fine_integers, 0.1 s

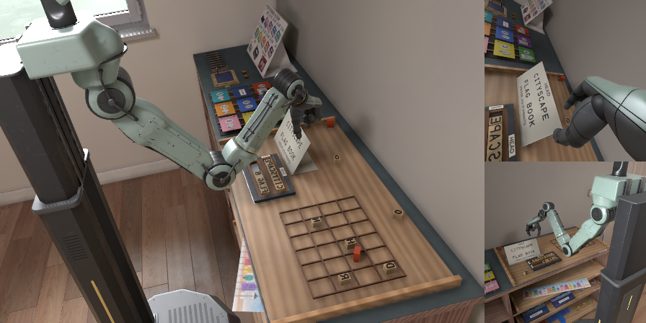R 632 164 1023, -1 0 -100, 70 72 -1, 31, tips 19 21 148, 20 91 150, 8 52 89, -13 48 80. Base. Camera 280 -1024 1802, 9 81 -58, 98 -19 -12
63222,16385,102301,-11830,-29052,111,3106,1926,2144,14836,1951,9101,14986,785,5219,8942,-1341,4843,7975,0,0,0

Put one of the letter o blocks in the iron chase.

67049,16537,101089,-9270,-30025,-59,3136,1933,2156,14838,1924,9028,14977,780,5277,8907,-1343,4837,7934,1,-1,-3
